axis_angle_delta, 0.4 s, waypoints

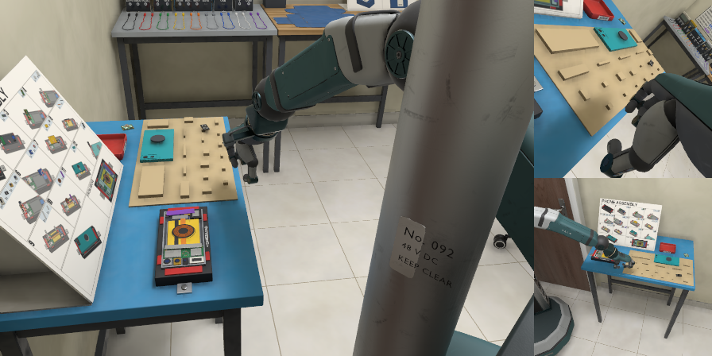R 300 688 55, 0 0 -100, 35 94 0, 29, tips 16 16 107, 16 77 108, 6 44 74. Base. Camera -253 110 542, 63 57 -53, 69 -73 3

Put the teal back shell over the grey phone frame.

position: 1.6 -0.2 0.0; rotation: 0.42 -0.37 -0.83 0.3; gripper: 2.5; thumb: 0.0 0.4 -0.1; index: 0.0 -0.2 -0.1; middle: 0.0 0.0 0.0
base: 0.0 0.0 0.0
